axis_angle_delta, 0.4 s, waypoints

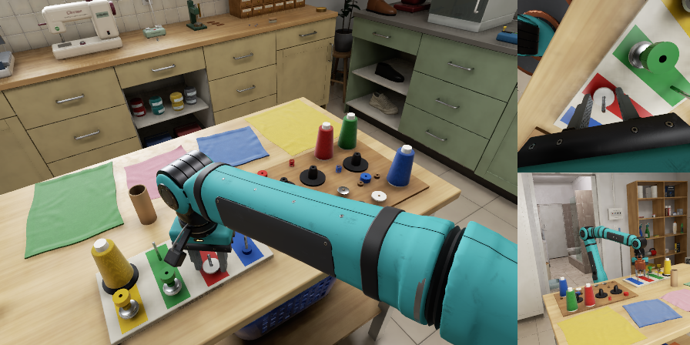R 431 32 33, 0 0 -100, 78 62 0, 43. Camera 68 211 579, 58 -53 -63, -71 -71 -6

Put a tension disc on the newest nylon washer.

position: -0.4 -1.0 4.7
